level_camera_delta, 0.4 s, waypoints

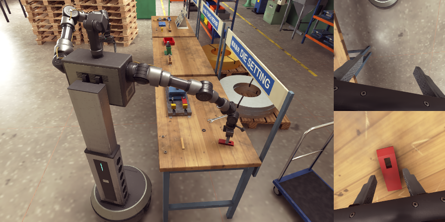R 456 1117 1081, 0 100 0, -24 0 -97, 57. L -481 716 1715, 0 100 0, -97 0 24, 110. Base. Camera 1163, 1 62 78, 100 -1 0

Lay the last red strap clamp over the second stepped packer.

R497531498500499500494 L500500500 B500500500
